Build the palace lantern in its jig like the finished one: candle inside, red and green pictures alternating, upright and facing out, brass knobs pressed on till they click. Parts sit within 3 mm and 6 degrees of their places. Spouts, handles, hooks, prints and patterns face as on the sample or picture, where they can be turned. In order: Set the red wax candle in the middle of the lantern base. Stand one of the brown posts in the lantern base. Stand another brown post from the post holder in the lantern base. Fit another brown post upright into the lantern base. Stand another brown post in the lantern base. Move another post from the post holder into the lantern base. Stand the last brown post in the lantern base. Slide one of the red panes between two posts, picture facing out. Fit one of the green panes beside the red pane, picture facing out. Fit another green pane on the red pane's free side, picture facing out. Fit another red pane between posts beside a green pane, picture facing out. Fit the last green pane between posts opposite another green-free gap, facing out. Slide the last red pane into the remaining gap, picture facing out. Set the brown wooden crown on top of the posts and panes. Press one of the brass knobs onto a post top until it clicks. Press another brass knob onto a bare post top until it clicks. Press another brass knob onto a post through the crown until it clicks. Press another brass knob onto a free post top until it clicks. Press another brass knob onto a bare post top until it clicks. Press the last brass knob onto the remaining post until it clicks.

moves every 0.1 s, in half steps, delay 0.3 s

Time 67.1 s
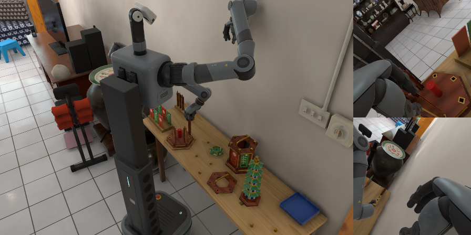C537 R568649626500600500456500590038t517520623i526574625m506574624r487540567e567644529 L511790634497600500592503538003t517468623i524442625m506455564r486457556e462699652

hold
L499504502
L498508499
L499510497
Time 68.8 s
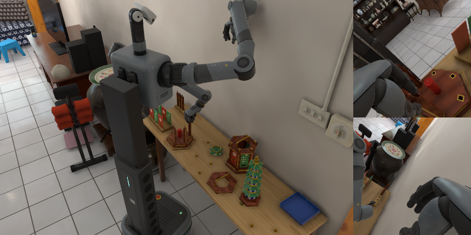C537 R568649626500600500456500590038t517520623i526574625m506574624r487540567e567644529 L511794634497600500592503539003t517468623i524442625m506455564r486457556e463700648

L496524500t508470487
L497526501
L499524502
L497520501t506470487r500500499
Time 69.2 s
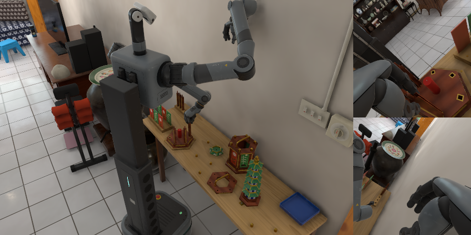C537 R568649626500600500456500590038t517520623i526574625m506574624r487540567e567644529 L510796634498600501592502539001t515466623i524443625m506455564r486457557e463701647

hold
hold
L497516501
hold
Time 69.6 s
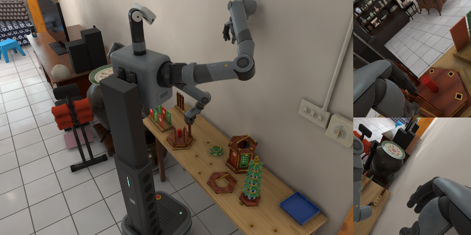C537 R568649625500600500456500590038t517520623i526574625m506574624r487540567e567644529 L511798634498600501592502539000t514466623i524443625m506455564r486457557e464702645

hold
L496506498t506477492i498523489
L496500500t502492498i499508497
L497500501t500501500i500499500
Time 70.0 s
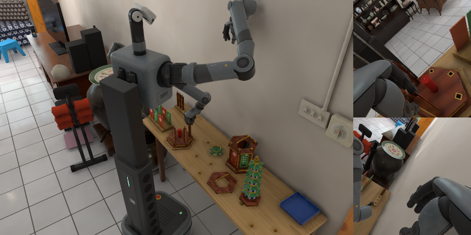C537 R568649626500600500456500590038t517520623i526574625m506574624r487540567e567644529 L511798634498600501592502539000t513466622i524443625m506455564r486457556e464702644

L498498499i500499500
L498482499t500501500i500498500
L498462499t500501500i500498500
L500436509500490500500t501505500i500494500m500500502r500501502e488470556
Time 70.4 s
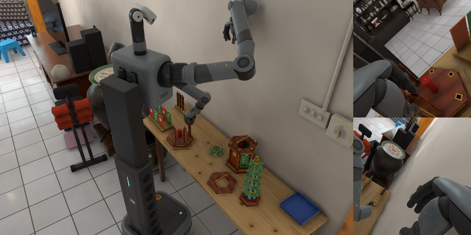C537 R568649626500600500456500590038t517520623i526574625m506574624r487540567e567644529 L510798634498600501592502539003t512468623i525442625m506455564r486457556e463702646

L504424520500478500500t503506500i501493500m500501506r500501505
L511438540500458500500t504504501m500501507r500501505
L515466555500438500500m500501507r500501505
L517484565502428501500m500500505r500501505
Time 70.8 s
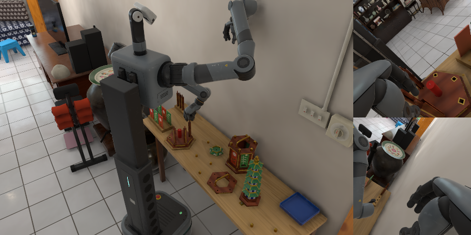C537 R568649626500600500456500590038t517520623i526574625m506574624r487540567e567644529 L510790634498600501591502541007t512470623i525439625m506455564r486457556e461699653

L517492565502428501500r500501504
L517496565501428498500m500499502r500501503
L516500562501428498500e468496527
L511502562501428498500m500500501r500500501
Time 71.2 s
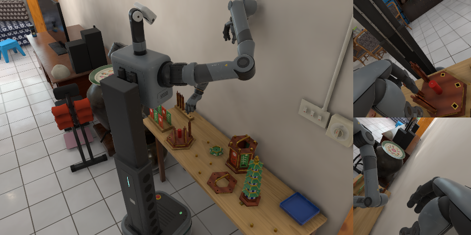C537 R568649626500600500456500590038t517520623i526574625m506574624r487540567e567644529 L514781647498600501562501579013t516474624i525433625m506457573r487459564e455695663

L511500564501430498500
L508500565503430499500
L506500564503428499500
L503500563501430498500e447498525
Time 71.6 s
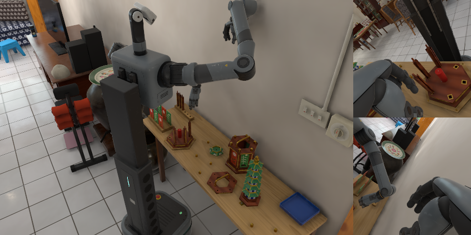C537 R568649626500600500456500590038t517520623i526574625m506574624r487540567e567644529 L517780659498600500519500598013t516474624i525433625m506456575r487460566e448695668

L497500565501430498500e445496524
L497500565501430498500e443498520
L495502564501428498500e441498519
L493500565503428499500
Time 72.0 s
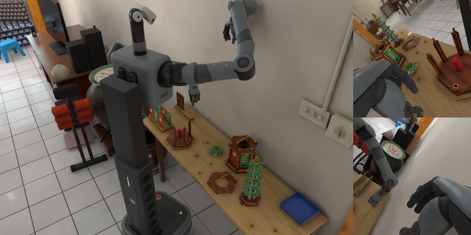C537 R568649626500600500456500590038t517520623i526574625m506574624r487540567e567644529 L518780673498600500466499594013t516474624i525433625m506456575r487460566e438695673

L489500563503428499500
L486500560501430498500
L484502561501428498500
L480500559503428499500
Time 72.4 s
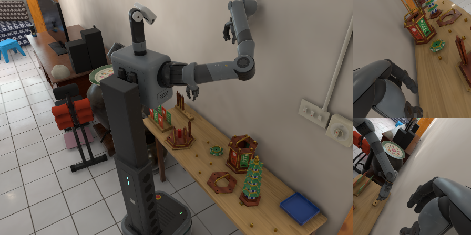C537 R568649626500600500456500590038t517520623i526574625m506574624r487540567e567644529 L517780689498600500418499558013t516474624i525433625m506456575r487460566e426695678

L477500556501428498500
L474500554501428498500
L470502552501430498500
L464504552502428501500
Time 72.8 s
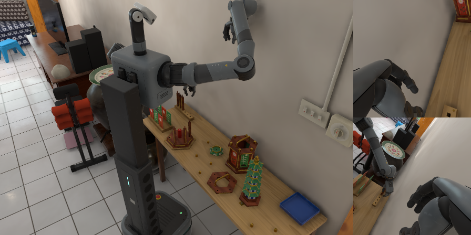C537 R568649626500600500456500590038t517520623i526574625m506574624r487540567e567644529 L514780701499600500401499514013t516474624i525433625m506456575r487460566e415693680

L460506550502428501500
L458520549503430499500
L461534544502436501500
L474548528502456501500
